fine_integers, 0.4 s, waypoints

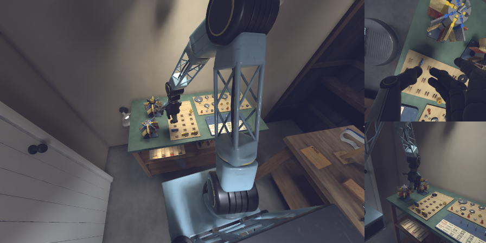R 605 108 177, 5 14 -99, 96 26 8, 17, tips 0 -19 176, 30 79 178, 0 21 178, -30 19 178. Camera 12 184 904, 60 -16 -79, -26 -96 0
60509,10810,17708,-18767,-24540,-2176,1662,0,-1928,17570,3034,7865,17795,0,2064,17816,-3034,1874,17819

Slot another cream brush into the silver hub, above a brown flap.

54258,722,8354,-22954,-21058,-2284,1658,0,-1929,17585,3034,7816,17791,0,2051,17821,-3034,1903,17824
